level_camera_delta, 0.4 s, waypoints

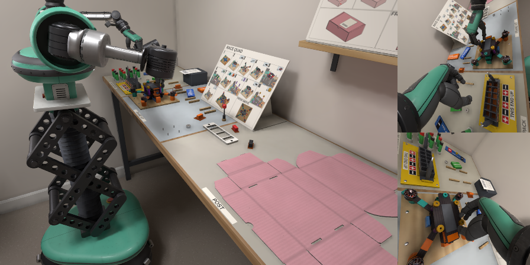R -202 403 1294, 0 100 0, 19 0 98, 19, tips 13 30 123, 24 64 125, 6 64 124, -10 40 61, -21 39 55. L -361 309 1522, 1 100 0, -92 1 39, 21, tips 15 -22 125, 15 -72 125, 6 -44 75, -10 -40 66, -21 -39 60. Base. Camera 494, 0 47 88, 100 1 0

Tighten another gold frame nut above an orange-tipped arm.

R501498499500500500501t501499500i500500500m500500501r500500505l500500504 L500500500500500500499t500500500i500500500m499500501r500500501l500500500 B500500500
